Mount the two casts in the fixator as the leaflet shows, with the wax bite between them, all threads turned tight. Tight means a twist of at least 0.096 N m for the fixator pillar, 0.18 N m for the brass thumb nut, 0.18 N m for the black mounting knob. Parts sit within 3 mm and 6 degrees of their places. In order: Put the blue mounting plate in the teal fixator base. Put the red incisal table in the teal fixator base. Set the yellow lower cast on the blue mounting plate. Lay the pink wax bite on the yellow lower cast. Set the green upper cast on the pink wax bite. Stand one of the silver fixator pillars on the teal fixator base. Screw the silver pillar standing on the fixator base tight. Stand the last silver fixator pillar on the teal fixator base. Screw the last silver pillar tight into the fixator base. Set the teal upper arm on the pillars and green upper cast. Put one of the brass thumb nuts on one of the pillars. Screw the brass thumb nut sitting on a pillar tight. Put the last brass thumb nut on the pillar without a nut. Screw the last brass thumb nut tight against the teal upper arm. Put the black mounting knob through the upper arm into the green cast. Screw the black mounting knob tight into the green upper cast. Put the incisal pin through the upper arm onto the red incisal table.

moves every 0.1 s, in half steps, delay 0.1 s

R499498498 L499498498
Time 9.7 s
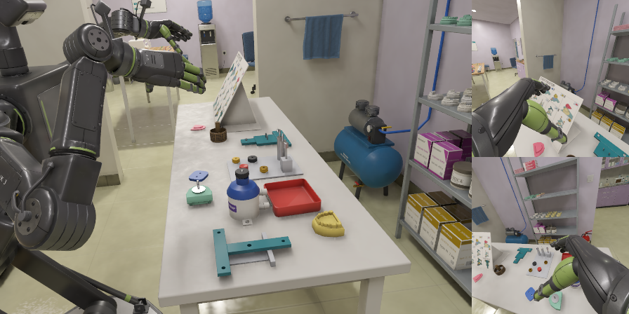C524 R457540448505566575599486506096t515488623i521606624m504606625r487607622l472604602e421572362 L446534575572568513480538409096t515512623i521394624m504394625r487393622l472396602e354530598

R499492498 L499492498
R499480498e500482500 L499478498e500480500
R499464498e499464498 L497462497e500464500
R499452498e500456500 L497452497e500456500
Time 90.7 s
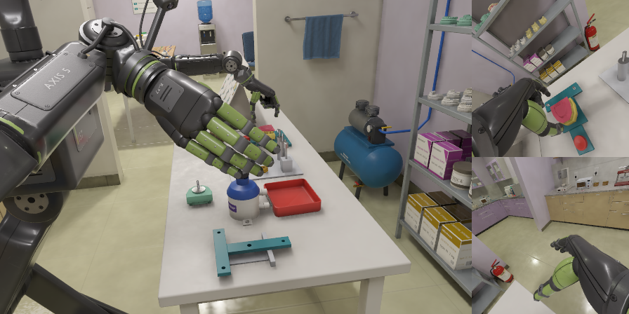C524 R497541362571564529538500408096t515488623i521606624m504606625r487607622l472604602e427538305 L514600558499600501401499487045t515494625i515412625m506457574r490460566l478461560e414550561

L486474476500510500500t500503500
L473482450500522500500
L461494429500532500500
L456502420500534500500
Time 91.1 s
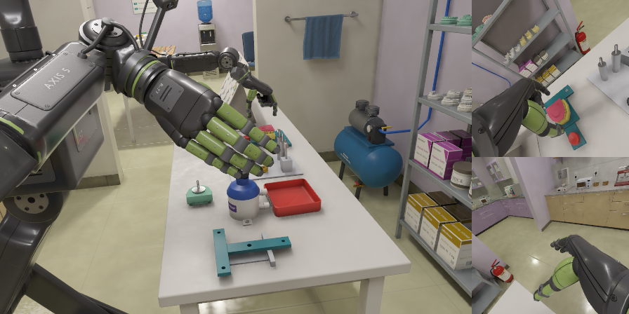C524 R497541362571564529538500408096t515488623i521606624m504606625r487607622l472604602e427538305 L510596550499600501400499500050t515498625i515408625m506457574r490460566l478461560e412549562

L456502417500536500500
L456502417498536501500
L458502419498536501500
L458502419500536500500e494494502
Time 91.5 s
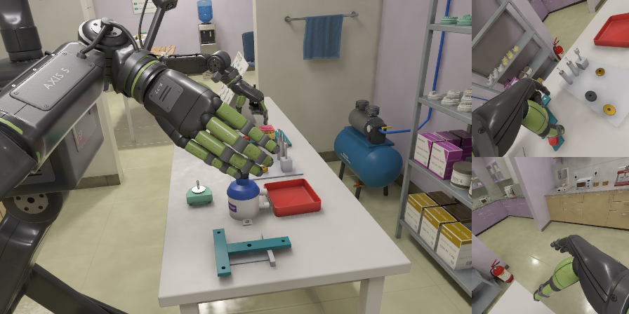C524 R496541362571564529538500408096t515488623i521606624m504606625r487607622l472604602e427538305 L500597532499600501404499527050t515498625i515408625m506457574r490460566l478461560e406549564

L457502421499536498500
L455502418498536501500
L456502417498536501500
L458502419500536500500
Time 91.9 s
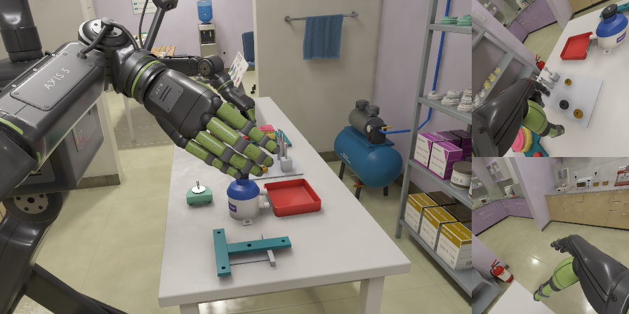C524 R496541362571564529538500408096t515488623i521606624m504606625r487607622l472604602e427538305 L491598514500600501415499552050t515498625i515408625m506457574r490460566l478461560e405549564

L458502419500536500500
L456502417498536501500
L456502420498536501500
L456502420500534500500
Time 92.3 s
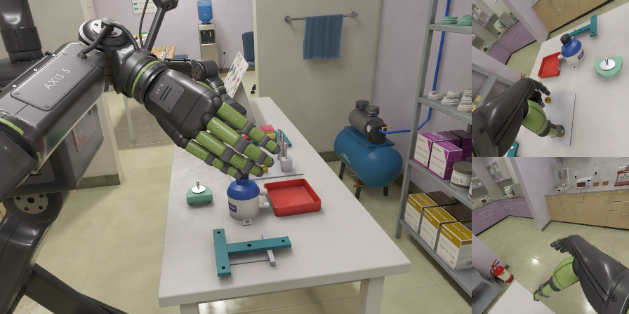C524 R497541362571564529538500408096t515488623i521606624m504606625r487607622l472604602e427538305 L482598496500600500432499574050t515498625i515408625m506457574r490460566l478461560e409551563

L456502417500534500500e534504488
L458502419500536500500
L456500420500536500500
L456502420498536501500
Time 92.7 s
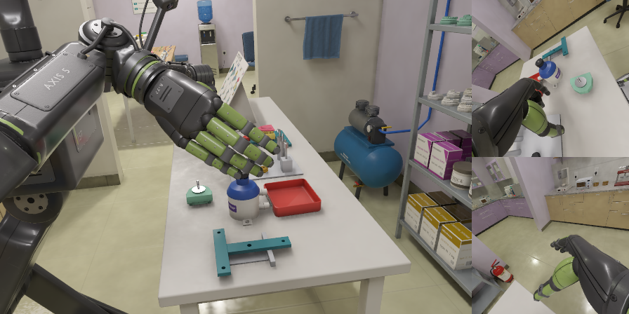C524 R497541361571564529538500408096t515488623i521606624m504606625r487607622l472604602e427538305 L473599478500600501455499589050t515498625i515408625m506457574r490460566l478461560e416552560

L456504420498536501500
L457510421500536500500
L462518430500532500500
L477532459500518500500
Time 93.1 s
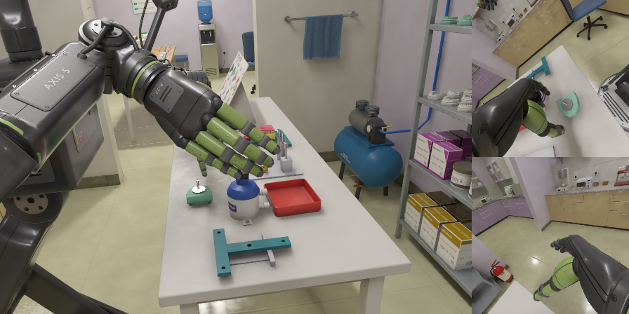C524 R497541361571564529538500408096t515488623i521606624m504606625r487607622l472604602e427538305 L463601460500600500481500598050t515498625i515408625m506457574r490460566l478461560e428556553

L491540489499506498500
L496526501
hold
hold
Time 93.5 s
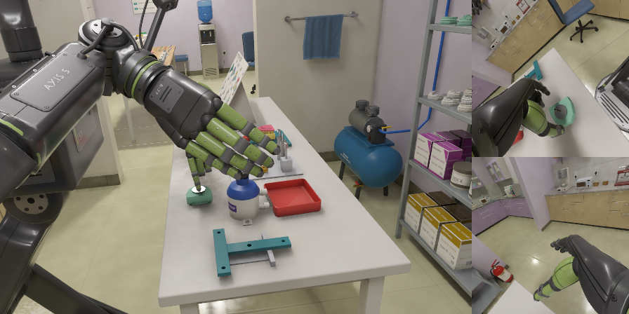C524 R497541361571564529538500408096t515488623i521606624m504606625r487607622l472604602e427538305 L461607457500600500486500599050t515498625i515408625m506457574r490460566l478461560e431561550

hold
L500510503
L498524504500498500500
L495534504
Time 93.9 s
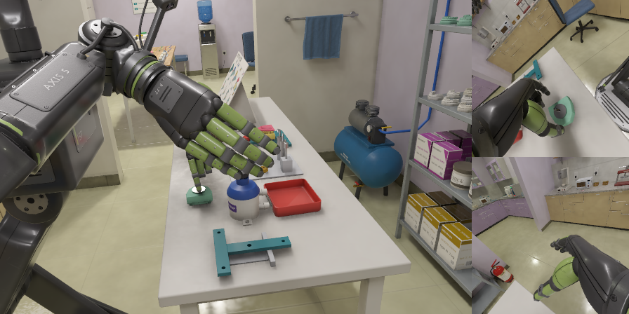C524 R497541361571564529538500408096t515488623i521606624m504606625r487607622l472604602e427538305 L462609457500600500486500599050t515498625i515408625m506457574r490460566l478461560e430561550

L495538504500498500500
L497534503
L497526503
L498514501
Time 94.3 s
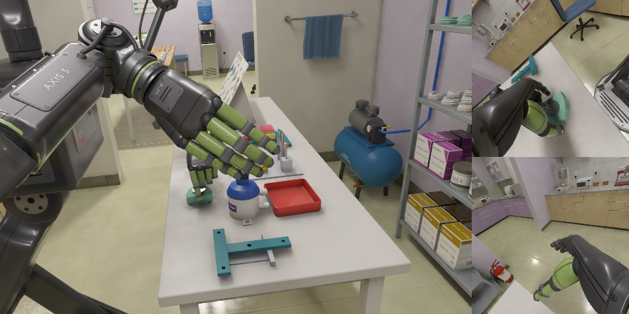C524 R497541361571564529538500408096t515488623i521606624m504606625r487607622l472604602e427538305 L461617457500600500485500599050t515498625i515408625m506457574r490460566l478461560e429565550

hold
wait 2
Lt500496500i500505500
hold
Lt500496500i500505500
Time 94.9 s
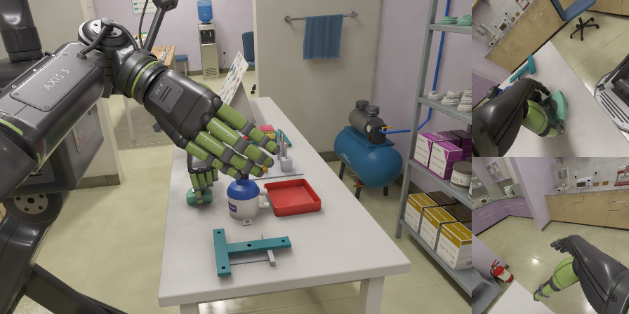C524 R497541361571564529538500408096t515488623i521606624m504606625r487607622l472604602e427538305 L461618457500600500485500599049t515497625i515410625m506457574r490460566l478461560e428566549

Lt500496500i500505500
Li500505500
Lt500497500i500505500
Lt500497500i500505500
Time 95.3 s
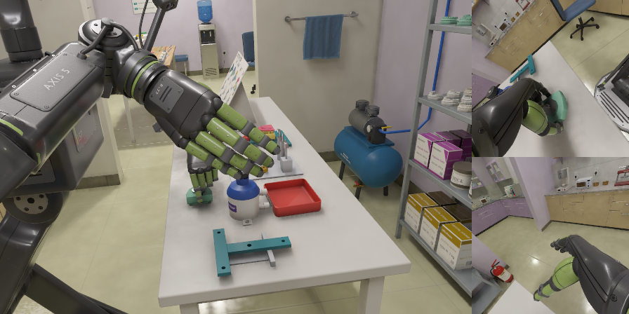C524 R497541361571564529538500408096t515488623i521606624m504606625r487607622l472604602e427538305 L461618457500600500485500599040t515492625i515417625m506457574r490460566l478461560e428566549

Lt500497500i500505500
Lt500501500i500501500
Lt500491499i501510499m500500499r500500499l501500498
Lt501480498i502520497m500500497r500500497
Lt502473496i503526495l501500497
Lm500500497r500500497
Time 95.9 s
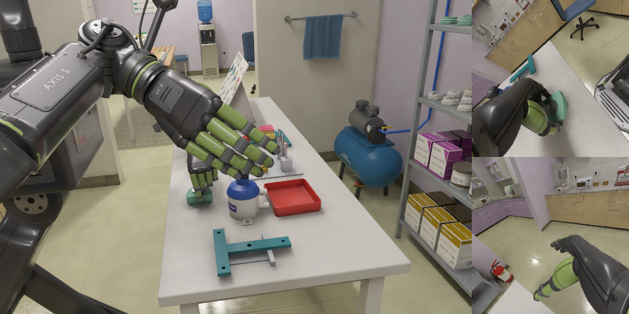C524 R497541361571564529538500408096t515488623i521606624m504606625r487607622l472604602e427538305 L461618457500600500485500599036t515490624i515421625m506457572r490460564l479461558e428566549

Lt502472495i503527494m500500497r500500497l501500497
Lm500500497r500500497
Lm500500497r500500497l500499498
Lm500500497r500499497l500500498
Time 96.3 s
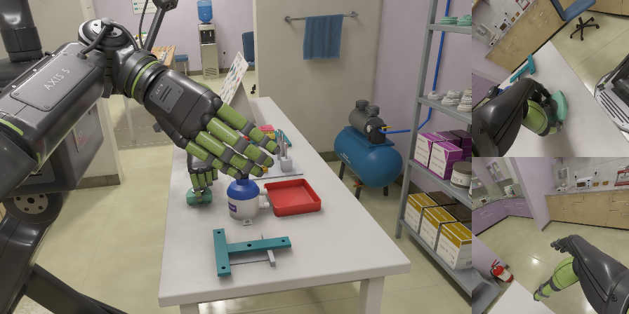C524 R497541361571564529538500408096t515488623i521606624m504606625r487607622l472604602e427538305 L461618457500600500485500599035t515489624i516422625m506456569r490460561l479461555e428566549

L498492501
L498482501m500500497r500499498l500499498
L500468503500498500500e504480505
L502458509500494500500e500474510
